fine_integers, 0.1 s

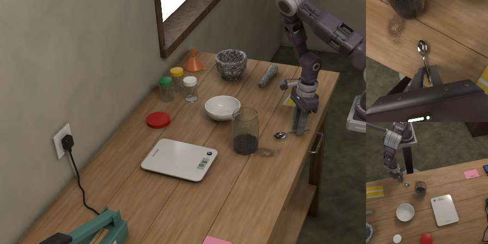R 367 -114 21, 11 8 -99, 65 -76 0, 23. Camera -1 1469 1203, 37 -73 -58, -91 -41 -7
36743,-11366,2123,-29003,-10716,-1996,2284

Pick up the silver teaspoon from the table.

36794,-11460,1122,-28962,-10742,-2050,2284
